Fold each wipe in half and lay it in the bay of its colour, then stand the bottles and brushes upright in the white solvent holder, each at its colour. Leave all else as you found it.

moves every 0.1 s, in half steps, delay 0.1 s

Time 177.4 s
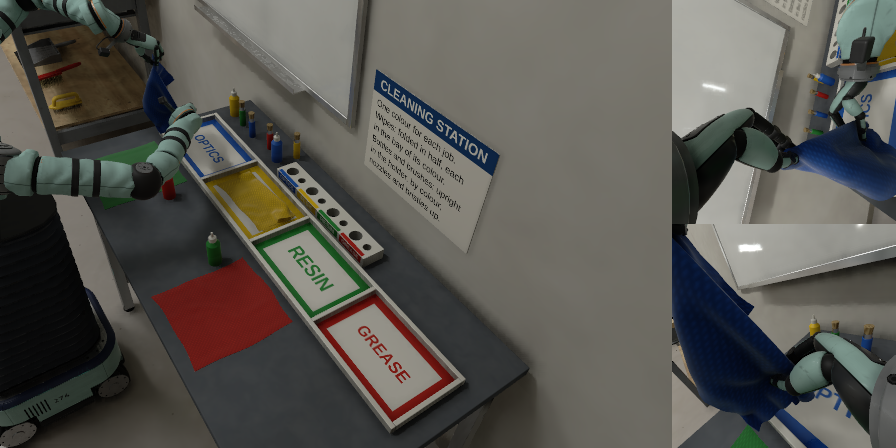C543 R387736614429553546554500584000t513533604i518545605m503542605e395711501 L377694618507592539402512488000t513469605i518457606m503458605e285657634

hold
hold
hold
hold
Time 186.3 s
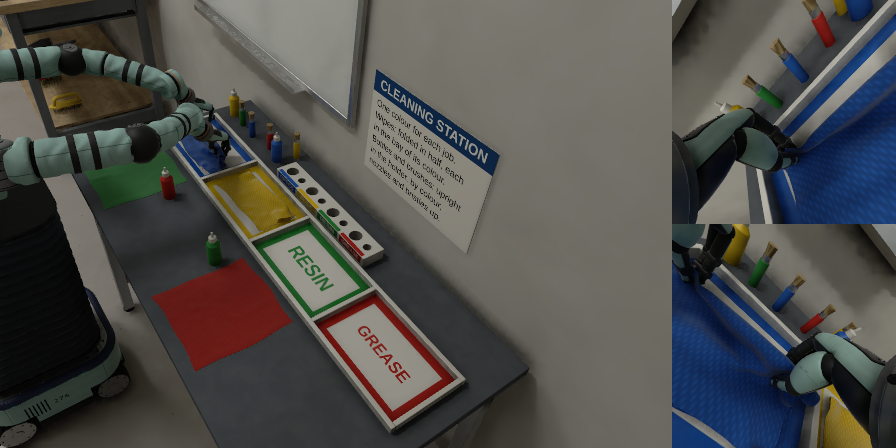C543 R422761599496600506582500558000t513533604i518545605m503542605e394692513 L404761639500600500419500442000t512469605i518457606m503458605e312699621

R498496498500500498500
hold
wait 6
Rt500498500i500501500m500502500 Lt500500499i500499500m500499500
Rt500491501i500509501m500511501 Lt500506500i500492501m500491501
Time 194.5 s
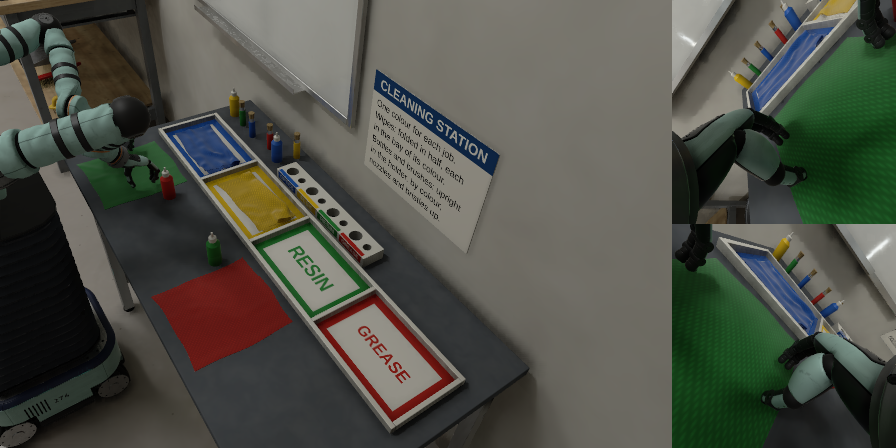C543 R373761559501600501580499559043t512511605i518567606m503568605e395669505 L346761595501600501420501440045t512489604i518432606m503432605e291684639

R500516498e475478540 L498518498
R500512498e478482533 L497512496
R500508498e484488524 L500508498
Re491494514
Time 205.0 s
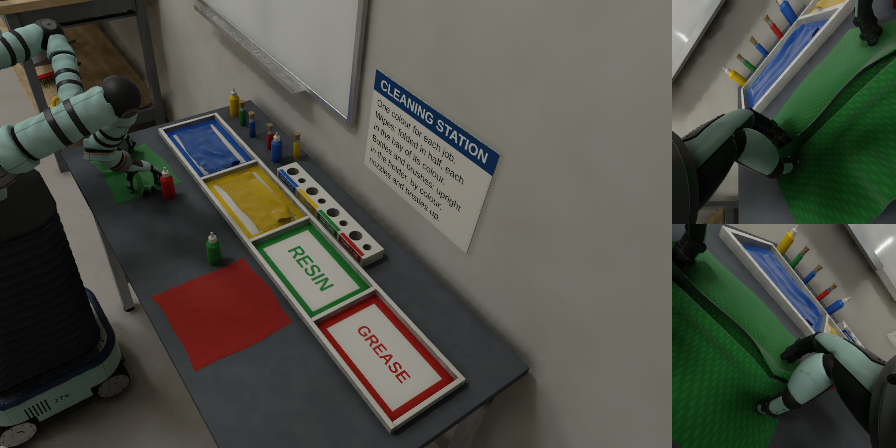C543 R373765559500600500580500560064t513501605i517575605m504581605e388663514 L346765595501600501420501440017t513474603i517447605m503441605e292689639

R498498498 L497500496t501489497i500508498m500505499
R497500496 L497500496498500500500t502476490i500516493m501509497
Rm500497500 Lt504467482i499522489m501513495
Lt504474485
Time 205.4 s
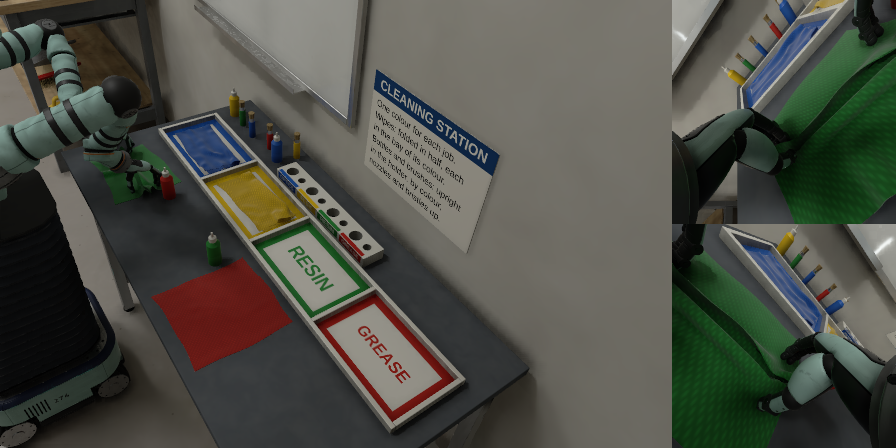C543 R373765559500600501580499560060t513504605i517575605m504578605e388663514 L346765595500600500420500440001t513464601i518454603m504448603e292689639

R498500498m500496500 Li498519491m500507498
L498498498m500507498
Rm500496500 Lt506477486i498520490m500508497
Lt506476485i498521489m500509497
Rm500496500 Lt506475485
Li498522488m500509496
Lt507474484m501510496
Rm499496500
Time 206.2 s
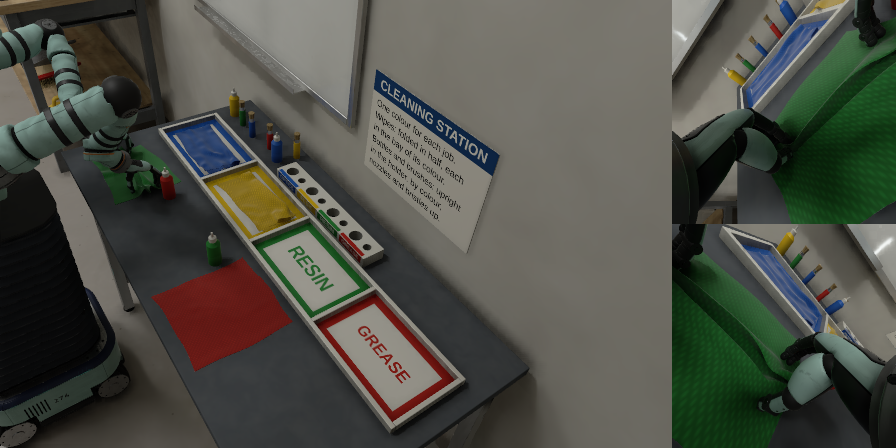C543 R373765559501600501580499560059t513504605i517575605m504576605e388663515 L346765595501600500420500440000t510461601i518455604m504451604e292689639

Li498522488
Lt507475485i498521489
Lt507476485
Lt506477486i498520490
Lt506478488i498519491m499508497
Rt500499500m500497500 Lt506480489i498518491
Lt505481490i498517492
Lt505483492i498515493m501506497
Lt505486494i498513494m501505498
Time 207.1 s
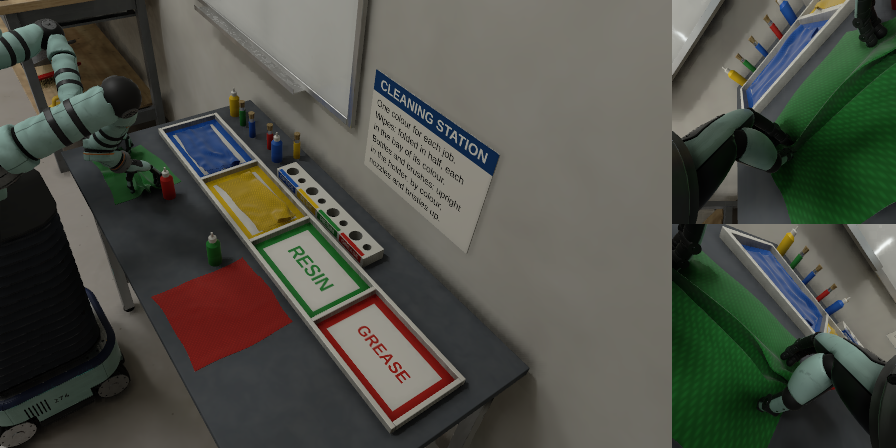C543 R373765559501600501580499560059t513503605i517575605m503575605e388663515 L346765595501600500420500440000t510462601i518456605m503451604e292689639

Lt505488495i498511495
R497500496m501498499 Lt504490496i498510496m500504498
Lt505491497i500509497m500504499
Rm501499500 Lt505492498m500503499
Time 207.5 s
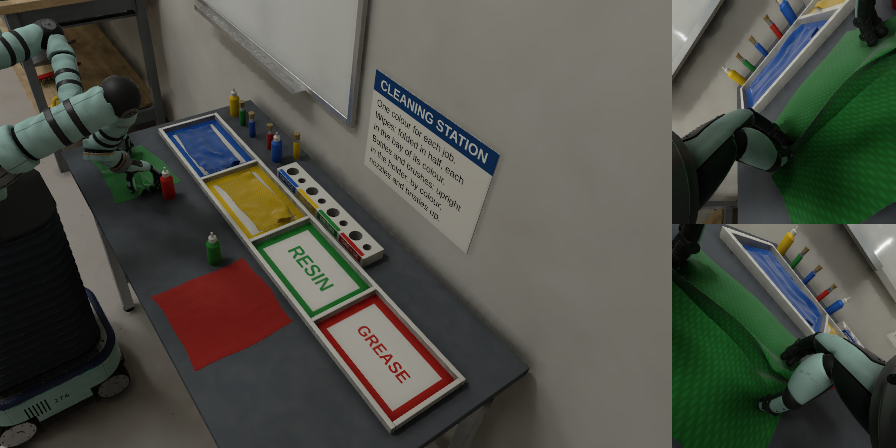C543 R373765559500600500580499560058t513504605i517575605m504573605e388663515 L346765595501600500420500440000t509462602i518456605m504451604e292689639

Rm500501500 Li499508497
Rm500502500 Lt504494498i499507497
Lt504496499i499505498m500502499
Rm499502501 Lt504499500i500504499
R500500498500500500500 Lt504500501i500503499m500501500
Rt499498499 Lt504501501
Lt504501501i499502499
R500500498t500499500
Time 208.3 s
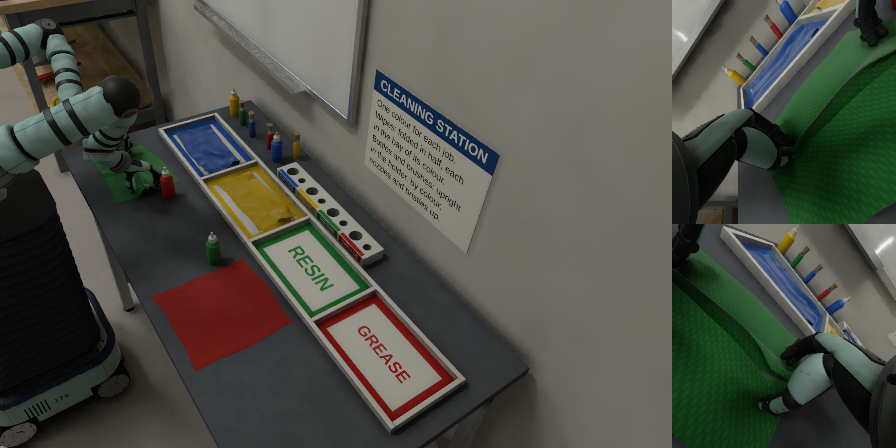C543 R373765559500600500580500560059t512503604i517575605m503574605e388663514 L346765595501600500420500440000t509464603i518456605m503451605e291689639

Lt503501501
Rt501501500 Li500502500
Rm500502500 Lt503502501
Rt500501500
R500498498 Lt503501500
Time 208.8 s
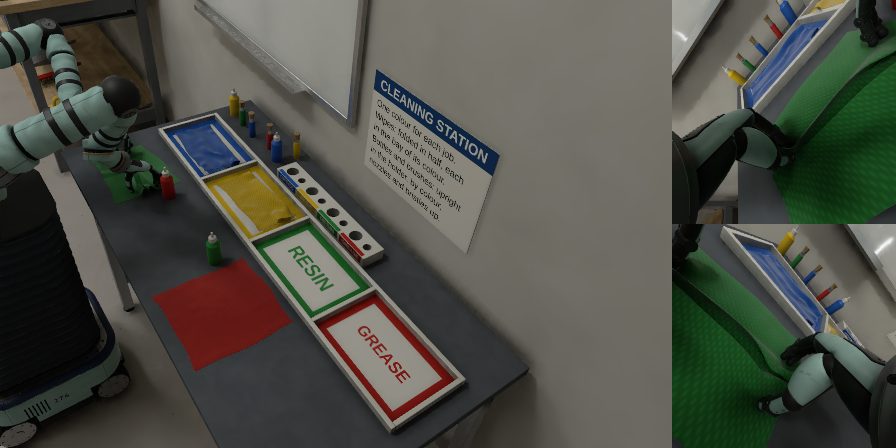C543 R373765559500600500580500560059t513503604i517575605m504575605e388663515 L346765595501600500420500440000t509465604i518456606m503451605e292689639

Rm500503501
R500496500
hold
hold
hold
Rm499500500
hold
hold
hold
Rm500499500
hold
Rm501499500
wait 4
Rm500499499
hold
hold
hold
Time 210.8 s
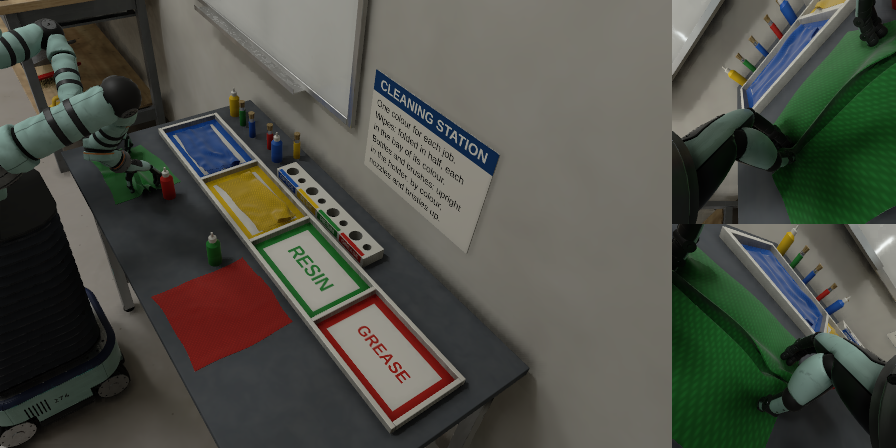C543 R373765559500600500580500560059t513503604i517575605m504575605e388662514 L346765595501600500420500440000t510465604i518457606m503452605e291689639

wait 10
Rt500497500i500503500m500503500
hold
hold
hold
hold
hold
Rt500506500i500494500m500495500
hold
Rt500506500i500494500m500495500
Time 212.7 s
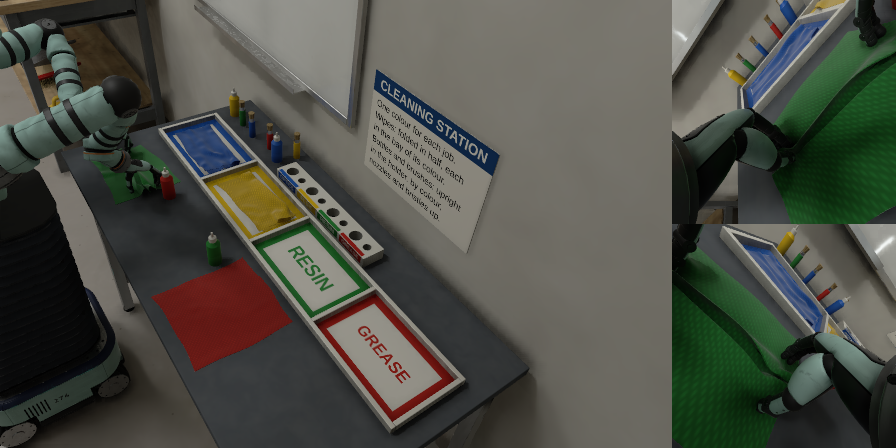C543 R373765559500600500580500560059t513504604i517574605m504575605e388662514 L346765595501600500420500440000t510465604i518457606m503452605e291689639

Rt500505500i500494500m500495500
Rt500505500i500495500m500495500
Rt500505500i500495500m500495500
Rt500505500i500495500m500495500
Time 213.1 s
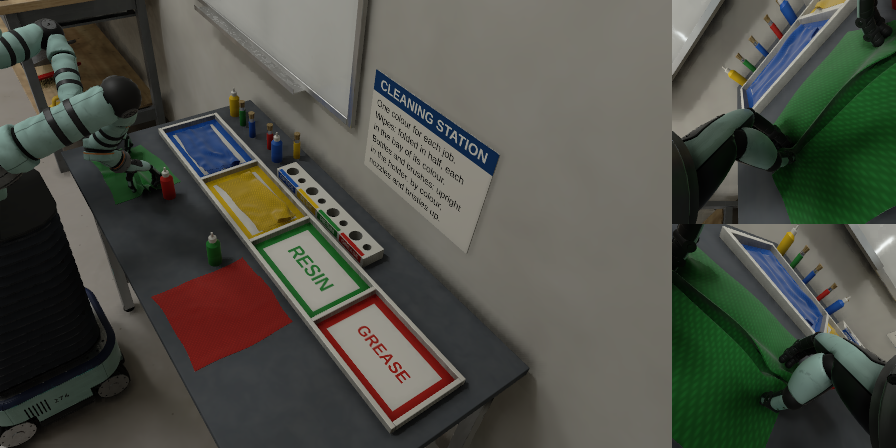C543 R373765559500600500580500560046t513510604i517568605m504569605e388662514 L346765595501600500420500440000t510465604i518457606m503452605e291689639

Rt500504500i500495500m500496500
Rt500504500i500495500m500496500
Rt500504500i500495500m500496500
Rt500504500i500496500m500496500
